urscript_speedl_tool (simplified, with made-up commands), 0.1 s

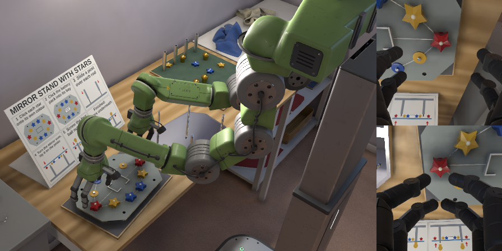R -86 1060 1153, -9 100 2, -49 -3 -87, 21, tips 19 -17 145, 18 20 146, -18 9 143, -18 -9 143. L -208 1061 945, -9 99 5, -50 -1 -87, 93, tips 19 55 147, 18 -54 147, -18 -54 147, -18 54 147. Base. Camera 1172, 5 64 77, 100 -8 0

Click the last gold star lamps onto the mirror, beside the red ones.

right: speedl(in_tool([-0.029, -0.087, -0.154, -0.05, -0.01, -0.35]), a=5)
right: rq_move(187)
right: set_thumb([0.000, 0.000, 0.000])
right: set_index([0.000, 0.000, 0.000])
right: set_middle([0.000, 0.011, 0.004])
right: set_ring([0.000, -0.011, 0.005])
left: speedl(in_tool([-0.073, -0.098, -0.047, -0.17, 0.00, -0.06]), a=5)
left: rq_move(13)
left: set_thumb([0.000, 0.018, 0.000])
left: set_index([0.000, -0.020, 0.001])
left: set_middle([0.000, -0.020, 0.001])
left: set_ring([0.000, 0.019, 0.001])
set_base([0.000, 0.000, 0.00])
